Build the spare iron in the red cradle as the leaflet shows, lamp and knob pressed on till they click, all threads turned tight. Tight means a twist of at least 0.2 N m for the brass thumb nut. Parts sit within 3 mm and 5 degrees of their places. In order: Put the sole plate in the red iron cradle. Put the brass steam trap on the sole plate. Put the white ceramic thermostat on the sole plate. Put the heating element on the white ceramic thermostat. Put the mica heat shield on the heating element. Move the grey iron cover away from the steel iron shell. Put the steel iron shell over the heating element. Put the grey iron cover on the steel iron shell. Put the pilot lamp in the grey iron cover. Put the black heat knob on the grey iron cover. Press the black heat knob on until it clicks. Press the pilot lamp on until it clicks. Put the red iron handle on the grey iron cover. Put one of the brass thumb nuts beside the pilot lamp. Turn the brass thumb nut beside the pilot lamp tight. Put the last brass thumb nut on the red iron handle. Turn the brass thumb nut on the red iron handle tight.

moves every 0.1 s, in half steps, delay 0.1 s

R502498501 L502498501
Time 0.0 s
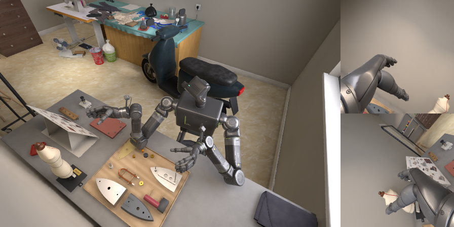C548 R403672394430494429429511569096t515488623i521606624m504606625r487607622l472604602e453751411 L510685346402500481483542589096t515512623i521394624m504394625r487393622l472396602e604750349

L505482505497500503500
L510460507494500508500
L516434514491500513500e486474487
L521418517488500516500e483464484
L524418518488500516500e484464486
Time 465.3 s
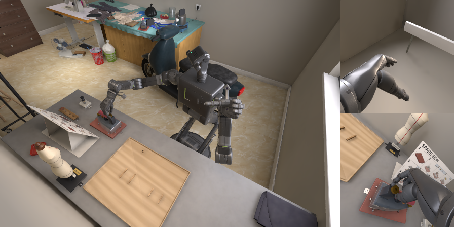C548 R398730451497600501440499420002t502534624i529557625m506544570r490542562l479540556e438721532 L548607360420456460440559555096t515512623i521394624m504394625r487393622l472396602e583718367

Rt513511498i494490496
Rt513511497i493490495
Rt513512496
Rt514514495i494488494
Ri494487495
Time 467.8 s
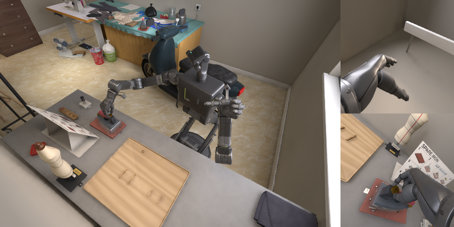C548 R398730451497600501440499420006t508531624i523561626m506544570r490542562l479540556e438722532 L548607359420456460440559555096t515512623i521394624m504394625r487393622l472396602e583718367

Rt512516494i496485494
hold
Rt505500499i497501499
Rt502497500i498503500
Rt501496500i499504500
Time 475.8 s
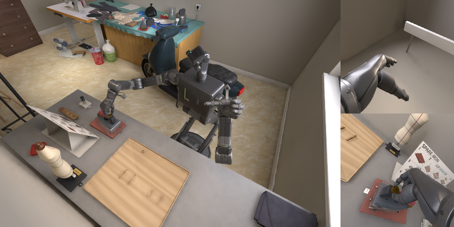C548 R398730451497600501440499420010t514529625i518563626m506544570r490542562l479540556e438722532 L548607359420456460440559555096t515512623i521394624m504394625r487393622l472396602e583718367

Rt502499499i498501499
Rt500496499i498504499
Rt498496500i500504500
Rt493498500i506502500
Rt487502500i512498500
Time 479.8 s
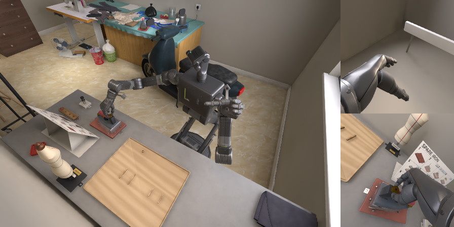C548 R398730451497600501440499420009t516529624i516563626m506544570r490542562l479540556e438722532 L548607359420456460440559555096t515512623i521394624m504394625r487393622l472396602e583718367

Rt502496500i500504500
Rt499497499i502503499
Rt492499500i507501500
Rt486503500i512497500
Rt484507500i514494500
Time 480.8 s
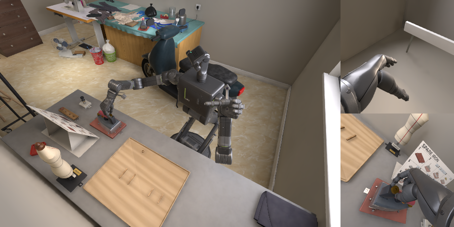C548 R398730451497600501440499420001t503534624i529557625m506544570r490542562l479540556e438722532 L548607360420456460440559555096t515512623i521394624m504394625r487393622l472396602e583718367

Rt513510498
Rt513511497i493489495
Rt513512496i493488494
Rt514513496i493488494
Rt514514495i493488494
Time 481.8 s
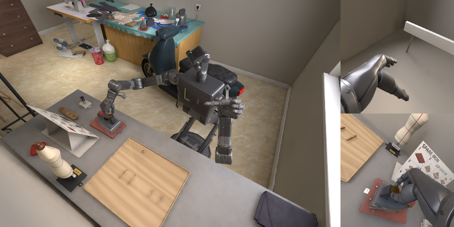C548 R398730451497600501440499420009t518529625i516563626m506544570r490542562l479540556e438722532 L548607359420456460440559555096t515512623i521394624m504394625r487393622l472396602e583717367

Rt499496499
Rt494498500i504502500
Rt488501500i511499500
Rt484505500i515495500
Rt487507500i513493500
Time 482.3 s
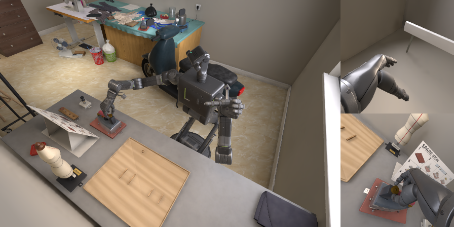C548 R398730451497600501440499420014t510526624i522567625m506544570r490542562l479540556e438722532 L548607360420456460440559555096t515512623i521394624m504394625r487393622l472396602e583717367

Rt496509500i505491500
Rt505513499i496488498
Rt511515498i491485496
Rt514511499i493489496
hold
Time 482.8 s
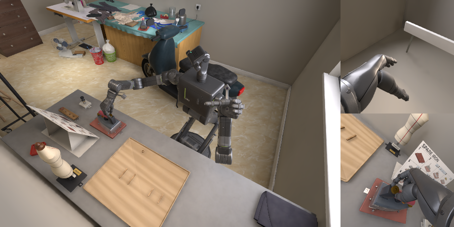C548 R398730451497600501440499420002t502534624i528557625m506544570r490542562l479540556e438722532 L548607360420456460440559555096t515512623i521394624m504394625r487393622l472396602e583718367

Rt514511497i495489495
Ri494489495
Rt513513495i493489494
Rt513514495i493488494
Ri494487494
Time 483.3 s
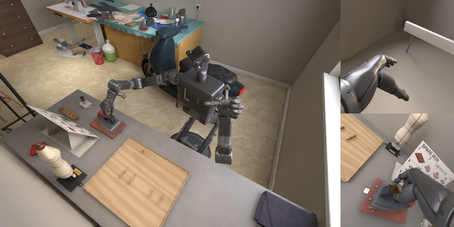C548 R398730451497600501440499420007t509530625i524561625m506544570r490542562l479540556e438722532 L548607359420456460440559555096t515512623i521394624m504394625r487393622l472396602e583718367

Rt511517495i495486495
Rt509517494
Rt504500499i497501500
Rt502497499i499503500
Rt501496500i499504500
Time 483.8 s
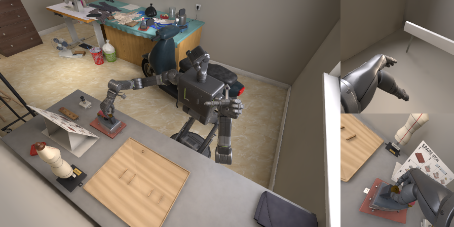C548 R398730451497600501440499420010t517529624i516564626m506544570r490542562l479540556e438722532 L548607360420456460440559555096t515512623i521394624m504394625r487393622l472396602e583717367

Rt497497500i502503500
Rt491499500i508501500
Rt485504500i513497500
Rt485507500i514493500
Rt491509500i508492500
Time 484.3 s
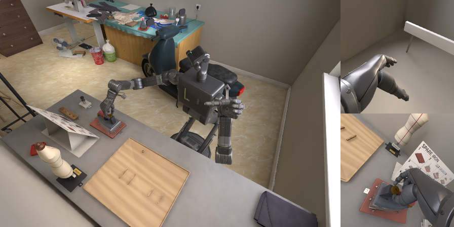C548 R398730451497600501440499420013t507527624i525566626m506544570r490542562l479540556e438722532 L548607359420456460440559555096t515512623i521394624m504394625r487393622l472396602e583717367

R502498501t501511499i500489498
Rt509514498i493486496
Rt512515497i492485495
Rt513509499i494490496
Rt513509498i494490496
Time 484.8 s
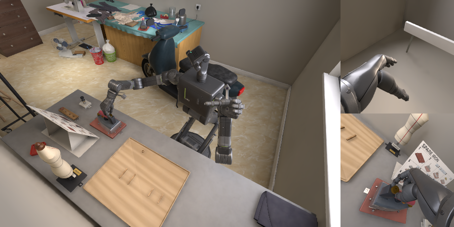C548 R398730451497600501440499420000t503535624i528557625m506544570r490542562l479540556e439722532 L548607360420456460440559555096t515512623i521394624m504394625r487393622l472396602e583718367

Rt514510497i494490495
Ri493489495
Rt514513496
Rt514514495i494487494
Ri495486495
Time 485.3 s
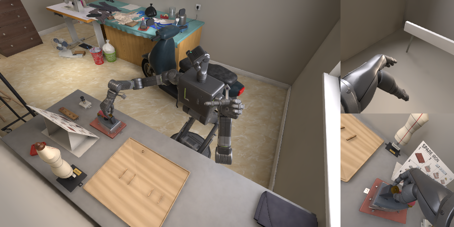C548 R398730451497600501440499420006t508531624i523561626m506544570r490542562l479540556e438722532 L548607359420456460440559555096t515512623i521394624m504394625r487393622l472396602e583718367

Rt512516494i496485494
hold
Rt504499500i497502500
Rt502496500i498504500
Rt500496500i500504500
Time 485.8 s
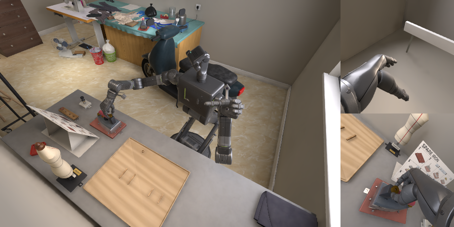C548 R398730451497600501440499420011t517528624i516564626m506544570r490542562l479540556e438722532 L548607360420456460440559555096t515512623i521394624m504394625r487393622l472396602e583717367

Rt494498499i506502499
Rt488502500i512498500
Rt484506500i514495500
Rt489508500i511493500
Rt497510500i503491499
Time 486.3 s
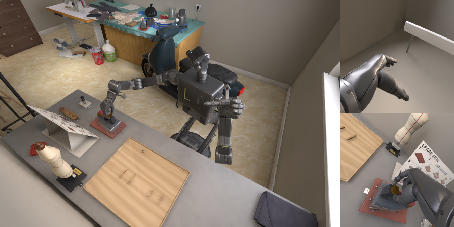C548 R398730451497600501440499420010t504529624i528564626m506544570r490542562l479540556e438722532 L548607359420456460440559555096t515512623i521394624m504394625r487393622l472396602e583718367

Rt507513499i496487497
Rt511515497i492485495
Rt513510498i493489496
Rt513510498
Ri493489495
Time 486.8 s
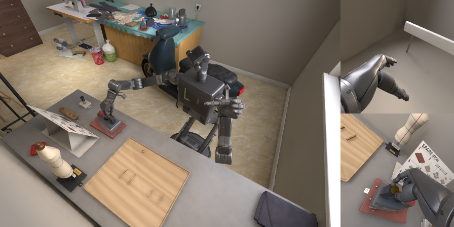C548 R398730451497600501440499420002t504534624i528558625m506544570r490542562l479540556e439722532 L548607360420456460440559555096t515512623i521394624m504394625r487393622l472396602e583718367

Rt513511497i493489495
Rt514513496i493488495
Rt514514495i494487495
Ri495486494
Rt512516494i496485494
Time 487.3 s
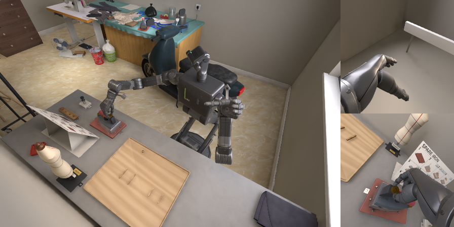C548 R398730451497600501440499420008t510530625i522562626m506544570r490542562l479540556e438722532 L548607359420456460440559555096t515512623i521394624m504394625r487393622l472396602e583718367

hold
Rt505500499i497501499
Rt502497500i498503500
Rt500496500i499504500
Rt496497500i503502500
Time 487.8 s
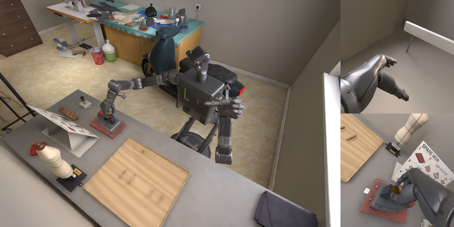C548 R398730451497600501440499420013t518527624i516566625m506544570r490542562l479540556e439722532 L548607359420456460440559555096t515512623i521394624m504394625r487393622l472396602e583717367

Rt489500500i509500500
Rt485504500i514496500
Rt485507500i513493500
Rt494509499i507492499
Rt503512499i498489498
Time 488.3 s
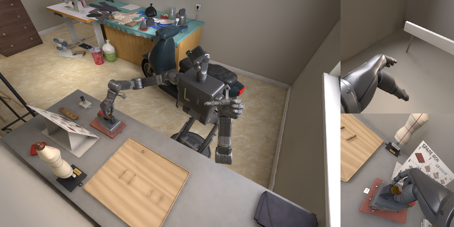C548 R398730451497600501440499420008t502530624i530562626m506544570r490542562l479540556e438722532 L548607359420456460440559555096t515512623i521394624m504394625r487393622l472396602e583718367

Rt510515498i492485496
Rt514511499
Ri494489496
Rt513511498i494490496
Rt512512497i493489495
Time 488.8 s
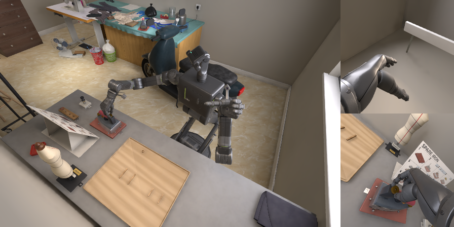C548 R398730451497600501440499420003t505532625i528557626m506544570r490542562l479540556e439722532 L548607360420456460440559555096t515512623i521394624m504394625r487393622l472396602e583718367

Rt513513495
Rt513514495i494488494
Rt512516494i495487494
Ri495487494
Rt508517494i496486495
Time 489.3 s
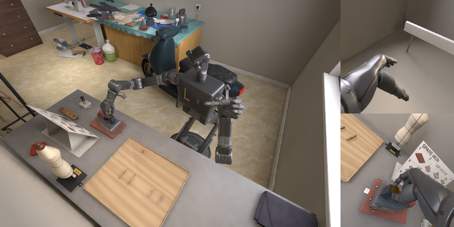C548 R398730451497600501440499420008t514529625i521562625m506544570r490542562l479540556e439722532 L548607359420456460440559555096t515512623i521394624m504394625r487393622l472396602e583718367

Rt502501499i495501500
Rt501498499i497503500
Rt499496500i498505500
Rt497497500i501504500
Rt492499500i507501500
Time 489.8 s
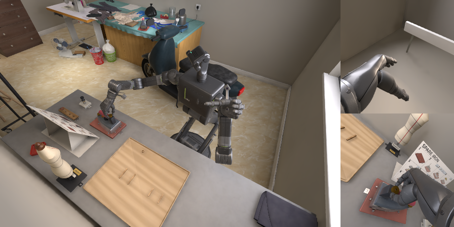C548 R398730451497600501440499420013t518527624i515566626m506544570r490542562l479540556e439722532 L548607359420456460440559555096t515512623i521394624m504394625r487393622l472396602e583718367

Rt486503500i513497500
Rt485506500i515493500
Rt490508500i510492500
Rt499510499i501490498
Rt508514498i494487496
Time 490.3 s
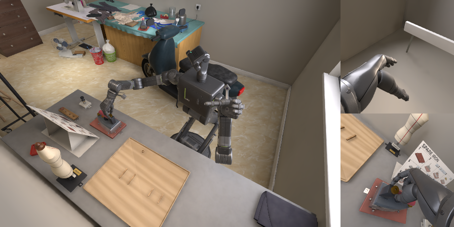C548 R398730451497600501440499420006t501532624i532561626m506544570r490542562l479540556e438722532 L548607359420456460440559555096t515512623i521394624m504394625r487393622l472396602e583718367

Rt511515497i491485495
Rt513510499i493490497
Ri494490496
Rt514511497i494490495
Rt513512496
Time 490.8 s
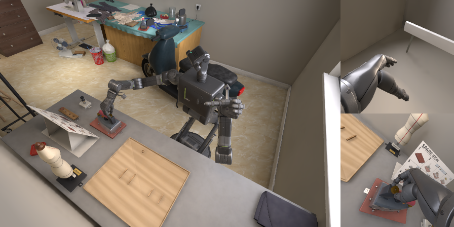C548 R398730451497600501440499420003t505533625i527558626m506544570r490542562l479540556e439722532 L548607359420456460440559555096t515512623i521394624m504394625r487393622l472396602e583718367

Rt513513495i493488494
Rt513514495
Rt512515495i494486495
Rt510517495
Ri498485495
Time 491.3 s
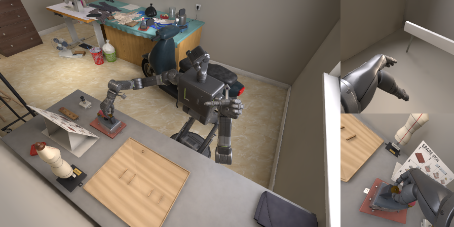C548 R398730451497600501440499420009t514529624i519562626m506544570r490542562l479540556e438722532 L548607359420456460440559555096t515512623i521394624m504394625r487393622l472396602e583718367

Rt502499500i497501500
Rt501496499i498504499
Rt500496499i499504499
Rt496497499i505503499
Rt489501500i511500500
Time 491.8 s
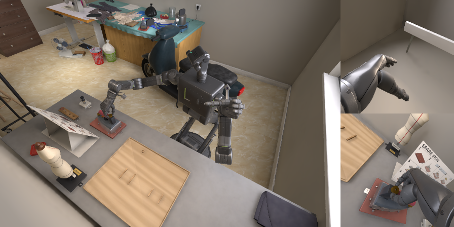C548 R398730451497600501440499420014t517526624i515566625m506544570r490542562l479540556e439722532 L548607359420456460440559555096t515512623i521394624m504394625r487393622l472396602e583717367

Rt485505500i515495500
Rt486507500i513493500
Rt495509500i505491500
R502498501t505512499i496488498
Rt511515498i491485496
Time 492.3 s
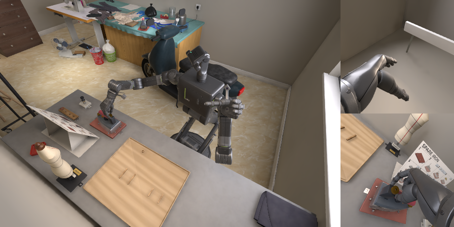C548 R398730451497600501440499420004t501533624i531559625m506544570r490542562l479540556e439722532 L548607359420456460440559555096t515512623i521394624m504394625r487393622l472396602e583718367

Rt514510499
Ri494490496
Rt513510498
Rt513511497i494489495
Rt513512496i493488495
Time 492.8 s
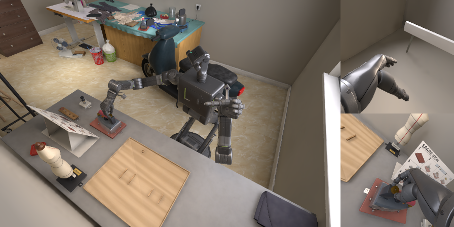C548 R398730451497600501440499420003t505533625i527559626m506544570r490542562l479540556e439722532 L548607359420456460440559555096t515512623i521394624m504394625r487393622l472396602e583718367

Rt513513495
Rt513515494i494487494
Rt512516494
hold
Rt504500500i497500500
